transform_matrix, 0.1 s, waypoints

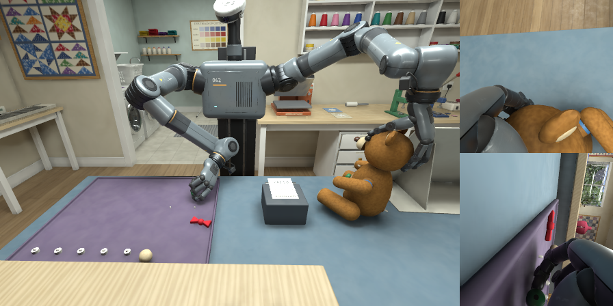R 475 -115 17, 27 -78 -57, 96 28 7, 8, tips 18 28 108, 25 61 109, 6 44 67, -13 41 60. L 502 466 218, -39 -42 -82, -55 -61 57, 96, tips 18 13 121, 29 -105 122, 6 -107 124, -17 -97 121. Base. Camera 1102 101 469, -90 -11 -42, -11 99 -2
right matrix: -0.106 0.958 0.266 0.475 0.565 0.278 -0.777 -0.115 -0.818 0.067 -0.571 0.017; gripper: 0.008; thumb: 0.018 0.028 0.108; index: 0.025 0.061 0.109; middle: 0.006 0.044 0.067; ring: -0.013 0.041 0.060
left matrix: 0.741 -0.547 -0.390 0.502 -0.672 -0.613 -0.416 0.466 -0.012 0.570 -0.821 0.218; gripper: 0.096; thumb: 0.018 0.013 0.121; index: 0.029 -0.105 0.122; middle: 0.006 -0.107 0.124; ring: -0.017 -0.097 0.121
base: 0.000 0.000 0.000

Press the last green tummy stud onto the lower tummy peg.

right matrix: -0.106 0.958 0.266 0.472 0.565 0.278 -0.777 -0.107 -0.818 0.068 -0.571 0.015; gripper: 0.005; thumb: 0.019 0.030 0.107; index: 0.025 0.058 0.108; middle: 0.006 0.045 0.067
left matrix: 0.743 -0.539 -0.395 0.503 -0.669 -0.612 -0.423 0.466 -0.014 0.579 -0.815 0.219; gripper: 0.088; thumb: 0.018 -0.032 0.122; index: 0.026 -0.066 0.124; middle: 0.006 -0.081 0.124; ring: -0.016 -0.090 0.121
